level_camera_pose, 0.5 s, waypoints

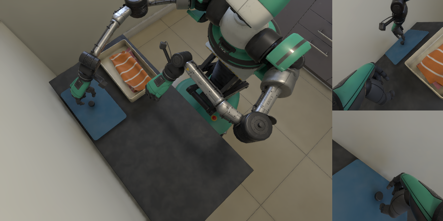R -359 864 368, 1 100 1, -75 1 -66, 28, tips 15 18 124, 15 77 125, 6 44 74, -10 40 66, -22 39 60. L -38 784 363, 0 100 0, 86 0 51, 17, tips 15 -24 124, 15 -69 126, 7 -43 74, -10 -40 66, -21 -39 59. Base. Camera 936, 1 94 34, 100 -1 0
R410716342501600501425501434028t500500500i500500500m500500500r500500500l500500500 L490696341500600500586500551017t500500500i500500500m500500500r500500500l500500500 B500500500

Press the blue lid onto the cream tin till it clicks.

R411716339500600501424501435030t500498500i500502500 L490696341500600500586500550017r500500499
